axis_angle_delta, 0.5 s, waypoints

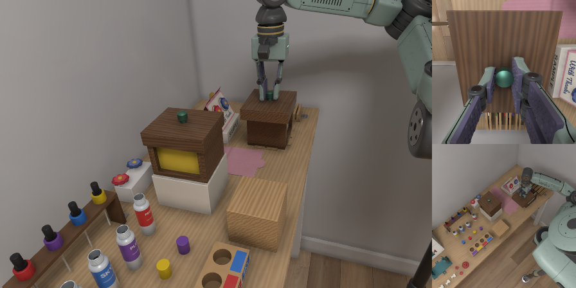R 582 -191 183, 0 1 -100, 100 -1 0, 20. Base. Camera 426 545 497, 35 -77 -53, -93 -36 -9

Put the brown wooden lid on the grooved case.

position: 1.1 -7.1 -1.2; rotation: -0.79 -0.61 0.08 0.5; gripper: 1.1
base: 0.0 0.0 0.0
